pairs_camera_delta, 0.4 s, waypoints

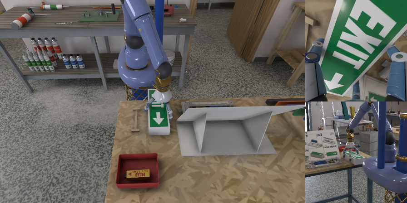R 48 43 892, 1 70 72, 100 -2 1, 136, tips 0 -84 145, 63 36 147, -61 36 146. Base. Camera 691, -1 -71 -71

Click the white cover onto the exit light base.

position x=-1 y=-4 z=-4 grip=-26 thumb thumb_x=+0 thumb_y=+20 thumb_z=+6 index index_x=-18 index_y=-13 index_z=+2 middle middle_x=+18 middle_y=-13 middle_z=+3
